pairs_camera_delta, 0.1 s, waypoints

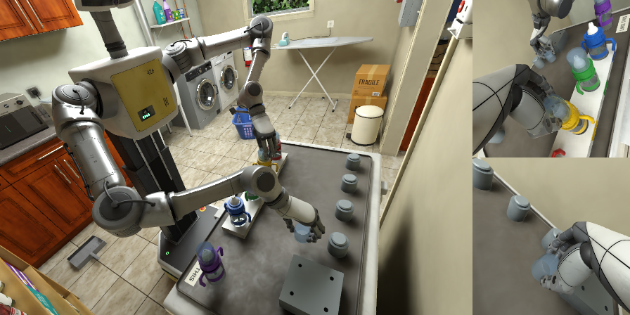R 198 219 644, 16 79 60, 93 8 -36, 38, tips 14 25 134, 26 79 135, 6 79 135, -11 74 131. L 111 -23 849, 16 79 59, -34 -51 79, 38, tips 14 -25 133, 25 -80 135, 6 -78 135, -12 -72 132. Base. Camera 658, -16 -79 -60

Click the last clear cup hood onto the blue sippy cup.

R: position x=-53 y=-53 z=-14 rotation rx=-3.9 ry=-21.3 rz=-15.8 grip=-14 thumb thumb_x=+5 thumb_y=+42 thumb_z=-18 index index_x=-4 index_y=-28 index_z=-9 middle middle_x=+0 middle_y=-16 middle_z=-5 ring ring_x=+0 ring_y=-1 ring_z=+0 | L: position x=-5 y=-10 z=-4 rotation rx=-5.3 ry=-22.6 rz=-17.3 grip=-15 thumb thumb_x=+5 thumb_y=-42 thumb_z=-18 index index_x=-3 index_y=+28 index_z=-8 middle middle_x=+1 middle_y=+15 middle_z=-5 | base forward=+0 left=+0 turn_left=+0.1
